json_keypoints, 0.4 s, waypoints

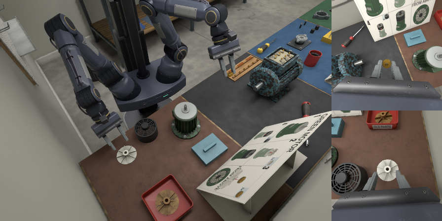R 487 -285 71, 52 15 -84, 28 -96 0, 52. L 494 230 225, 53 4 -85, -18 -97 -15, 25. Base. Camera 976 -234 795, -59 21 -78, 43 90 -9
{"right": {"points": [425.2, -303.1, 171.7, 477.5, -250.4, 70.8, 497.3, -319.3, 70.5]}, "left": {"points": [431.3, 225.4, 327.3, 490.3, 207.8, 221.9, 498.3, 251.4, 228.7]}, "base": [0.0, 0.0, 0.000]}

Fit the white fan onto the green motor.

{"right": {"points": [425.7, -303.6, 165.8, 478.9, -254.9, 64.8, 496.5, -316.1, 64.6]}, "left": {"points": [431.4, 225.5, 327.3, 491.2, 211.9, 222.5, 497.8, 247.6, 228.1]}, "base": [-0.4, -0.1, 0.000]}
